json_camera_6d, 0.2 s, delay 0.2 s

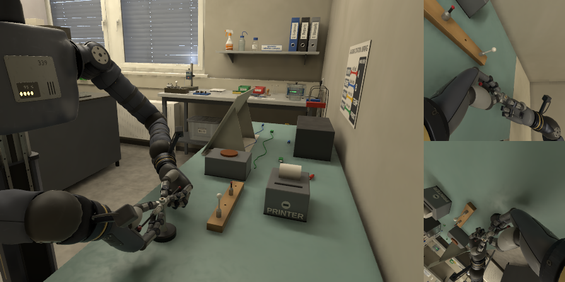R -124 153 564, 32 -26 91, 23 95 20, 9, tips 15 35 124, 24 60 126, 6 58 125, -9 40 58, -22 41 53. L -103 135 625, -20 28 -94, -82 -57 1, 4, tips 15 -37 124, 23 -55 125, 6 -57 125, -10 -43 56, -22 -42 50. Camera 1244, 2 -96 -29
{"right": {"position": [-0.124, 0.153, 0.564], "rotation": [0.919, -0.147, -0.366, 0.231, 0.953, 0.196], "gripper": 0.009, "thumb": [0.015, 0.035, 0.124], "index": [0.024, 0.060, 0.126], "middle": [0.006, 0.058, 0.125], "ring": [-0.009, 0.040, 0.058], "little": [-0.022, 0.041, 0.053]}, "left": {"position": [-0.103, 0.135, 0.625], "rotation": [0.534, -0.771, -0.347, -0.821, -0.571, 0.007], "gripper": 0.004, "thumb": [0.015, -0.037, 0.124], "index": [0.023, -0.055, 0.125], "middle": [0.006, -0.057, 0.125], "ring": [-0.010, -0.043, 0.056], "little": [-0.022, -0.042, 0.050]}}

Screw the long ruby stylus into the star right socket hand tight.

{"right": {"position": [-0.124, 0.153, 0.565], "rotation": [0.507, -0.763, -0.400, 0.801, 0.589, -0.109], "gripper": 0.005, "thumb": [0.015, 0.040, 0.124], "index": [0.024, 0.060, 0.126], "middle": [0.007, 0.055, 0.126], "ring": [-0.010, 0.041, 0.066], "little": [-0.021, 0.039, 0.059]}, "left": {"position": [-0.102, 0.137, 0.627], "rotation": [0.536, -0.769, -0.349, -0.819, -0.573, 0.002], "gripper": 0.000, "thumb": [0.016, -0.050, 0.120], "index": [0.022, -0.048, 0.123], "middle": [0.006, -0.051, 0.123], "ring": [-0.010, -0.043, 0.056], "little": [-0.021, -0.041, 0.051]}}
